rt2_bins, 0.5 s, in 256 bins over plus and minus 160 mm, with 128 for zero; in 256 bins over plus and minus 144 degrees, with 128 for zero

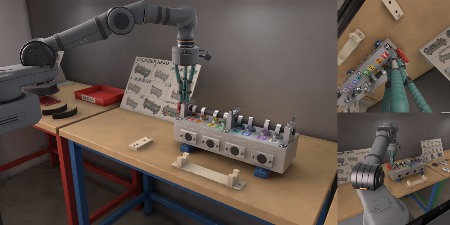R 611 -308 1012, 0 0 -100, 0 100 0, 12. Base. Camera -324 -922 1359, 76 56 -34, 59 -80 0

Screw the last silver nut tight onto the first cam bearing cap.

0 128 128 128 128 128 95 201 128 128 128
